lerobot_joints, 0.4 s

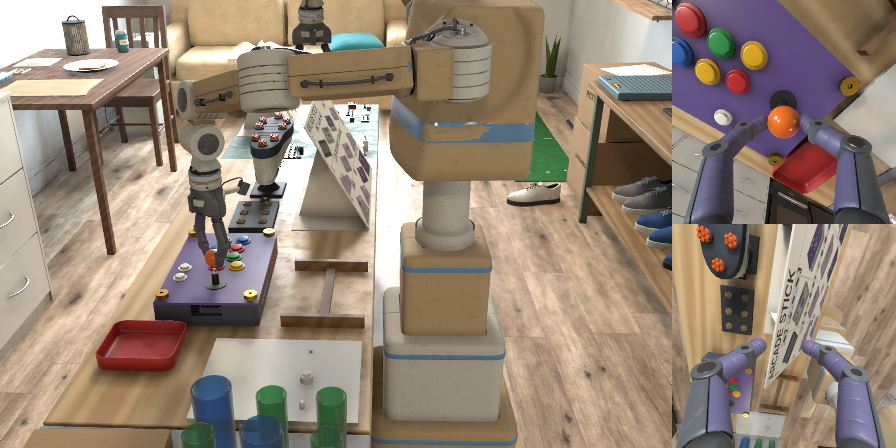R joints 141 48 -123 129 -75 29 -22, 302 -316 331, 0 0 -100, -99 -14 0, 38, tips 0 -27 146, 0 27 147. L joints 90 10 -112 64 -70 9 96, 464 177 120, 0 0 -100, -64 76 -1, 28, tips 0 23 146, 0 -22 146. Torso joints 590. Base. Camera 157 1364 749, 5 -90 -43, -100 -5 -2
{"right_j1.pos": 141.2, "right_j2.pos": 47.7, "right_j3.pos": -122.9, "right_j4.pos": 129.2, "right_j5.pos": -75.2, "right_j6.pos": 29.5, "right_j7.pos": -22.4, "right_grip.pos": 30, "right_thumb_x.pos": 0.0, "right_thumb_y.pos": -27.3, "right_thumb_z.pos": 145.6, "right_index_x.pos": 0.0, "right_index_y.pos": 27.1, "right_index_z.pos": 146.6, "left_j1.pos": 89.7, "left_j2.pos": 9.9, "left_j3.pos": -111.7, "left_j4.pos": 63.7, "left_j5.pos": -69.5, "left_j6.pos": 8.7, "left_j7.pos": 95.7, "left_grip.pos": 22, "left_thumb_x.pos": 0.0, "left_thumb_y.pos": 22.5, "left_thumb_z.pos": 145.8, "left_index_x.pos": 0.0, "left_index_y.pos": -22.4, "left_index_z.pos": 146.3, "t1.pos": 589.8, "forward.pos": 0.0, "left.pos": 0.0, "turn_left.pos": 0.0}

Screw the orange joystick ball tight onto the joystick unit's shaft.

{"right_j1.pos": 141.2, "right_j2.pos": 47.7, "right_j3.pos": -122.9, "right_j4.pos": 129.2, "right_j5.pos": -75.2, "right_j6.pos": 29.5, "right_j7.pos": -22.4, "right_grip.pos": 30, "right_thumb_x.pos": 0.0, "right_thumb_y.pos": -27.2, "right_thumb_z.pos": 145.9, "right_index_x.pos": 0.0, "right_index_y.pos": 26.7, "right_index_z.pos": 146.8, "left_j1.pos": 88.5, "left_j2.pos": 9.0, "left_j3.pos": -112.3, "left_j4.pos": 61.6, "left_j5.pos": -68.6, "left_j6.pos": 8.6, "left_j7.pos": 94.8, "left_grip.pos": 11, "left_thumb_x.pos": 0.0, "left_thumb_y.pos": 11.9, "left_thumb_z.pos": 142.6, "left_index_x.pos": 0.0, "left_index_y.pos": -6.6, "left_index_z.pos": 141.1, "t1.pos": 589.8, "forward.pos": 0.1, "left.pos": 0.0, "turn_left.pos": 0.0}
